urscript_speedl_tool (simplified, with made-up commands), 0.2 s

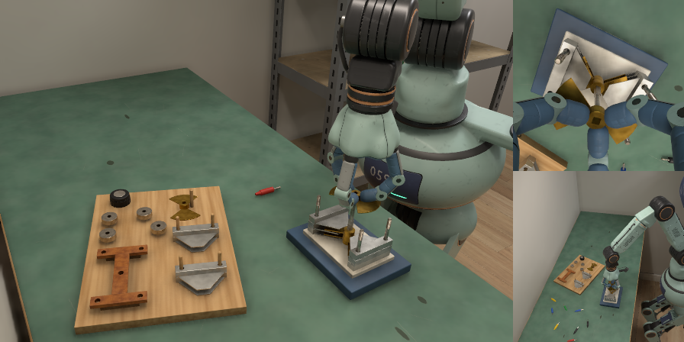R 158 390 574, 2 100 0, 45 -1 -89, 12, tips 0 -17 132, 12 7 132, -9 5 132. Base. Camera 497, 2 52 86, 100 -3 0

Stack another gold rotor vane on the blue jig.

speedl(in_tool([-0.007, 0.007, 0.004, -0.04, 0.15, 0.46]), a=5)
rq_move(255)
set_thumb([0.000, 0.000, 0.000])
set_index([0.000, 0.000, 0.000])
set_middle([0.000, 0.000, 0.000])
set_base([0.000, 0.000, 0.00])
